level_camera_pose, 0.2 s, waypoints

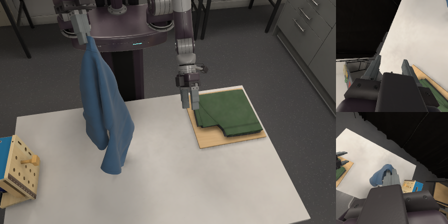R -199 476 588, 25 75 -62, -66 -34 -67, 3. L 127 805 631, 14 69 -71, -39 69 60, 60. Base. Camera 1139, 4 80 60, 100 -5 0
R450619397525575438434466433003 L532701408514569429461569560060 B500500500

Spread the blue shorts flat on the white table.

R451619397525574438426474438005 L530705409507567426456569558060
